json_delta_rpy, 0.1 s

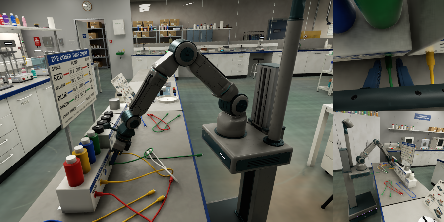R 666 18 73, 45 -10 -89, -22 -97 0, 28. Base. Camera 581 835 599, -20 -91 -35, -97 22 -3

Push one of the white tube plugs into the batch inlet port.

{"arm": {"position": {"x": -8.3, "y": -2.3, "z": 3.9}, "rotation": {"roll": 0.3, "pitch": 1.0, "yaw": -3.5}, "grip": 0.22}}
